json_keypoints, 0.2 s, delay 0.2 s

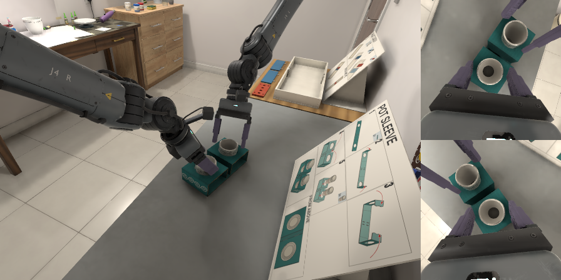R 221 -49 80, 25 53 -81, 90 -43 -1, 76. L 222 60 80, 21 -48 -85, -91 -41 0, 76. Base. Camera 523 -430 513, -48 64 -60, 77 63 5
{"right": {"points": [191.2, -112.6, 177.3, 177.7, -28.3, 80.2, 264.4, -69.9, 79.7]}, "left": {"points": [195.9, 118.2, 181.9, 177.8, 40.8, 80.0, 265.2, 80.2, 79.6]}, "base": [0.0, 0.0, 0.000]}

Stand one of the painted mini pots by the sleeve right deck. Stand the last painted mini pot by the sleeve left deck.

{"right": {"points": [176.3, -156.7, 240.4, 162.9, -72.4, 143.3, 249.7, -114.1, 142.9]}, "left": {"points": [182.5, 161.7, 245.0, 164.6, 84.3, 143.1, 252.0, 123.9, 142.9]}, "base": [-0.1, 0.0, 0.000]}
